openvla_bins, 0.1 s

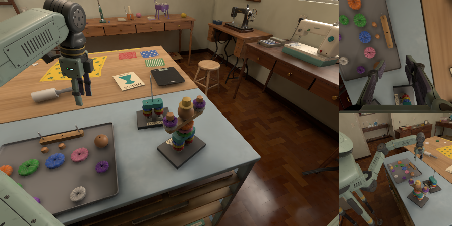R -306 -60 560, -18 76 63, -8 -64 76, 50. Base. Camera 1338, 0 -77 -64

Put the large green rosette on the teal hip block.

113 144 121 128 130 130 105 128 128 128
